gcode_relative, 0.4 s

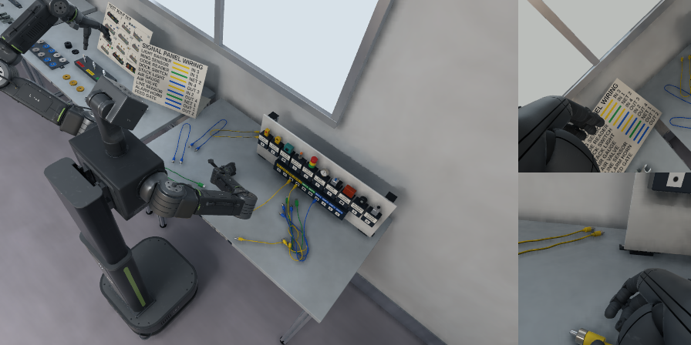R 541 -25 20, 19 56 -81, 96 -27 4, 14, tips 14 21 90, 14 58 91, 5 37 62, -8 33 55, -18 32 51. L 290 445 587, 0 0 -100, -100 0 0, 81, tips 13 10 103, 18 -89 104, 3 -90 105, -11 -90 102, -24 -88 86. Base. Camera -246 -717 1390, 52 32 -79, 65 -75 13

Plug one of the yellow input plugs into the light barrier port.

T1 G91 G1 X1.0 Y5.8 Z-17.0
